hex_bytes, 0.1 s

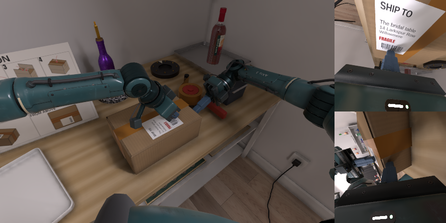R 105 404 428, -72 48 -51, 39 88 27, 0. L 23 375 378, 46 83 33, -58 0 82, 0. Base. Head -15 44. Camera 1236, 0 69 72, 100 0 0

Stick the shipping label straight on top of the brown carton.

800800800800800800FFF800800800800800800FF3800800800800800
